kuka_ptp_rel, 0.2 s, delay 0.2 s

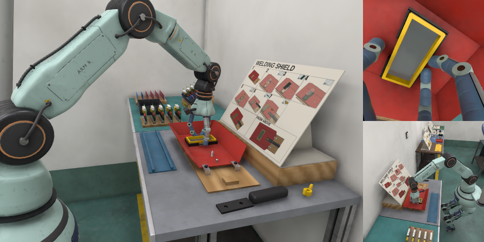R joints -12 33 80 1 59 -63, 531 132 39, -6 5 -100, 27 96 3, 51, tips 0 -70 146, 13 9 148, -10 11 147. Torso joints 180. Base. Camera 29 -589 390, 48 82 -32, 87 -50 1

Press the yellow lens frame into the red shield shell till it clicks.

PTP_REL {A1 -0.02, A2 -0.17, A3 -0.15, A4 0.00, A5 0.31, A6 0.02}
GRIP(51.8)
SET_middle({middle_x 1.8, middle_y -0.1, middle_z 0.1})
